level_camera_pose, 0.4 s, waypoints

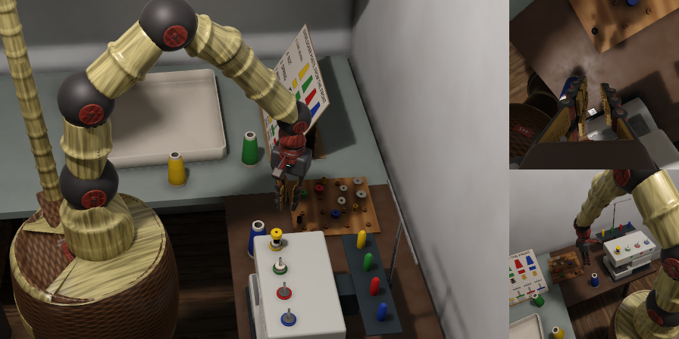R 89 1346 1308, -2 100 -1, 92 1 -40, 20. Base. Camera 1521, 0 69 73, 100 0 0
R522836577498600499592501460020 B500500500

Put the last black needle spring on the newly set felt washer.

R532861597499600500584501446020
